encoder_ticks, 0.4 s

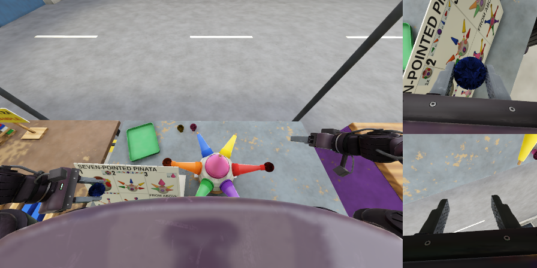R joints 43 118 -71 128 -22 9 -67, 391 -406 1086, 55 26 -80, 0 95 31, 62. L joints 67 132 -87 140 -57 23 23, 205 351 1073, 13 -42 -90, -97 -23 -3, 44. Torso joints 861. Base. Head 0 57. Camera 120 -2 1559, 54 0 -84, 0 -100 0
2540,3394,1243,3499,1794,2148,1282,62,2807,3555,1054,3638,1397,2307,2307,44,861,0,0,2048,2047,2701

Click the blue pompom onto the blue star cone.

2540,3394,1242,3498,1794,2149,1281,62,2867,3264,1132,3549,1344,2398,2750,38,862,0,0,2048,2047,2701
